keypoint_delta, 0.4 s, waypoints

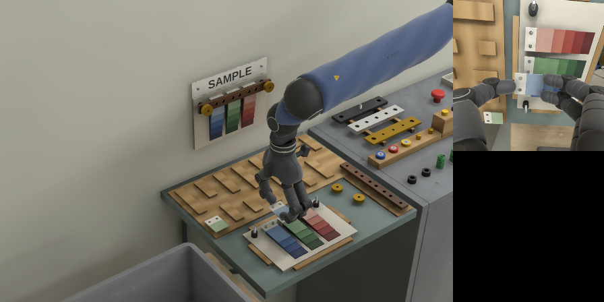R 126 1169 1418, 0 100 1, 59 0 -81, 41, tips 0 -32 158, 15 32 160, -15 31 160. Base. Camera 1225, 0 57 82, 100 0 0

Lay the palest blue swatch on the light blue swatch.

R485502472508500486490499509t500503499i500498500m500497499 B500500500
